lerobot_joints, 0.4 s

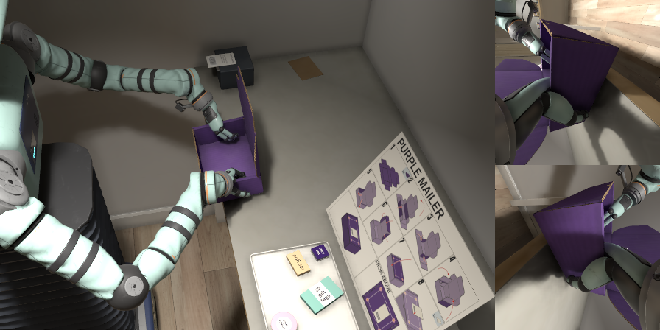R joints 43 32 -46 93 50 -51 -27, 564 -58 878, 66 -9 -75, 12 99 -1, 10, tips 12 29 103, 18 53 104, 4 50 105. L joints 30 33 -24 94 69 -59 -56, 566 162 877, 66 6 -75, -8 100 2, 10, tips 13 -30 104, 18 -54 105, 3 -50 105. Torso joints 284. Base. Camera 392 -895 1956, 13 65 -75, 98 -21 0
{"right_j1.pos": 43.3, "right_j2.pos": 32.2, "right_j3.pos": -46.1, "right_j4.pos": 93.2, "right_j5.pos": 50.1, "right_j6.pos": -51.3, "right_j7.pos": -26.8, "right_grip.pos": 12, "right_thumb_x.pos": 12.2, "right_thumb_y.pos": 29.0, "right_thumb_z.pos": 103.4, "right_index_x.pos": 17.5, "right_index_y.pos": 52.7, "right_index_z.pos": 104.2, "right_middle_x.pos": 3.8, "right_middle_y.pos": 49.7, "right_middle_z.pos": 104.8, "left_j1.pos": 29.9, "left_j2.pos": 33.2, "left_j3.pos": -23.6, "left_j4.pos": 94.2, "left_j5.pos": 69.2, "left_j6.pos": -59.5, "left_j7.pos": -56.3, "left_grip.pos": 12, "left_thumb_x.pos": 12.5, "left_thumb_y.pos": -29.6, "left_thumb_z.pos": 104.0, "left_index_x.pos": 17.5, "left_index_y.pos": -54.3, "left_index_z.pos": 104.9, "left_middle_x.pos": 3.1, "left_middle_y.pos": -49.6, "left_middle_z.pos": 105.1, "t1.pos": 283.6, "forward.pos": 0.0, "left.pos": 0.0, "turn_left.pos": 0.0}

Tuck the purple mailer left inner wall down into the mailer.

{"right_j1.pos": 43.2, "right_j2.pos": 32.2, "right_j3.pos": -46.1, "right_j4.pos": 93.2, "right_j5.pos": 50.0, "right_j6.pos": -51.2, "right_j7.pos": -27.0, "right_grip.pos": 9, "right_thumb_x.pos": 12.4, "right_thumb_y.pos": 30.8, "right_thumb_z.pos": 102.8, "right_index_x.pos": 17.5, "right_index_y.pos": 53.0, "right_index_z.pos": 104.2, "right_middle_x.pos": 3.8, "right_middle_y.pos": 48.4, "right_middle_z.pos": 104.2, "left_j1.pos": 29.9, "left_j2.pos": 33.1, "left_j3.pos": -23.7, "left_j4.pos": 94.0, "left_j5.pos": 69.2, "left_j6.pos": -59.3, "left_j7.pos": -56.6, "left_grip.pos": 7, "left_thumb_x.pos": 12.0, "left_thumb_y.pos": -32.6, "left_thumb_z.pos": 103.1, "left_index_x.pos": 17.5, "left_index_y.pos": -54.6, "left_index_z.pos": 104.4, "left_middle_x.pos": 3.2, "left_middle_y.pos": -47.8, "left_middle_z.pos": 104.6, "t1.pos": 283.6, "forward.pos": -0.1, "left.pos": 0.0, "turn_left.pos": 0.0}
